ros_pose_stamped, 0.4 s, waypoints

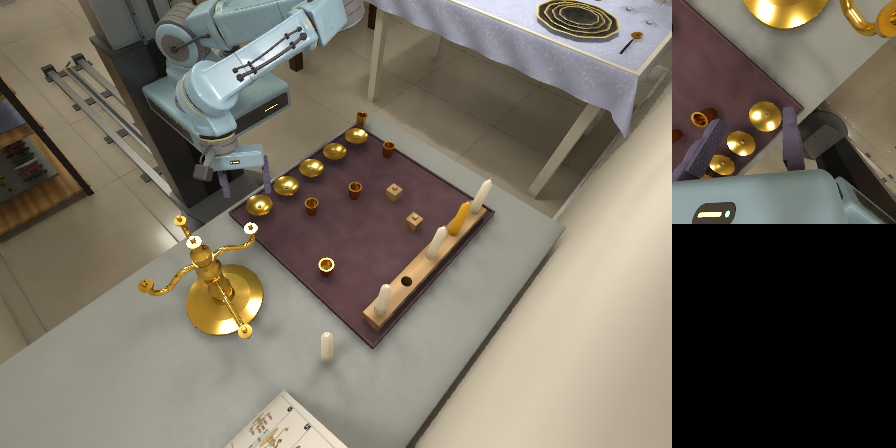R 463 -190 120, 28 -22 -94, -60 -80 1, 70. Camera 941 -390 684, -39 42 -82, 72 70 2
pose: {position: {x: 0.4634, y: -0.1903, z: 0.1197}, orientation: {x: 0.934, y: -0.310, z: 0.170, w: 0.060}}
gripper: {position: 0.0701}

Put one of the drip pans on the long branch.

pose: {position: {x: 0.4362, y: -0.1538, z: 0.0694}, orientation: {x: 0.921, y: -0.319, z: 0.210, w: 0.075}}
